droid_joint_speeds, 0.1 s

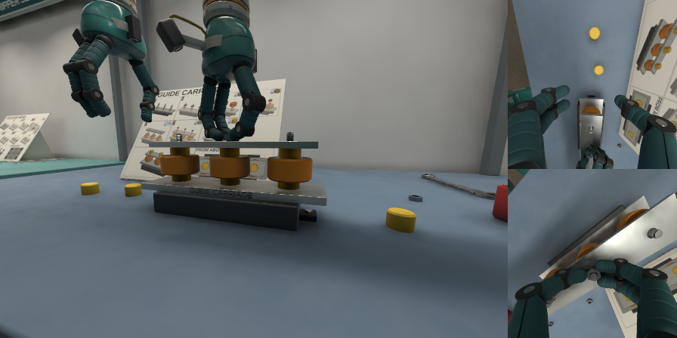R joints 128 20 -66 82 -82 100 -144, 423 130 101, 0 -1 -100, 57 82 -1, 11, tips 0 -15 129, 12 12 131, -12 13 130. L joints 120 98 -66 115 -67 102 48, 425 320 154, 1 0 -100, 100 -2 1, 65, tips 0 42 146, 12 -41 147, -12 -41 147. Torso joints 367. Base. Camera 182 26 99, 95 27 -14, 27 -96 0

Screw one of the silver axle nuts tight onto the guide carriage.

[0.07, 0.03, -0.07, 0.06, 0.03, -0.08, 2.07, 1.00, 0.000, -0.006, 0.015, 0.000, 0.000, 0.000, 0.000, 0.000, 0.000, 0.00, 0.00, 0.00, 0.00, 0.00, 0.00, 0.00, 0.48, 0.000, 0.000, 0.000, 0.000, 0.000, 0.000, 0.000, 0.000, 0.000, 0.000, 0.000, 0.000, 0.00]
